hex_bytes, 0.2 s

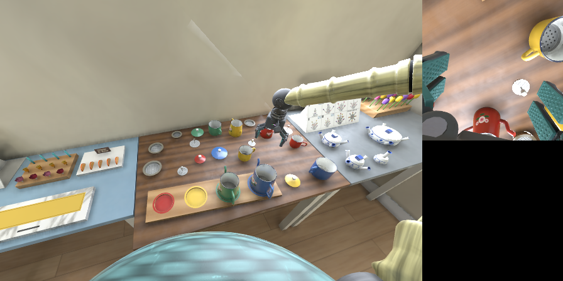R 297 574 576, 0 100 -1, -87 0 48, 112. Base. Camera 1489, 0 71 70, 100 0 0

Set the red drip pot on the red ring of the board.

5F986C84C7F38049BC000800800800
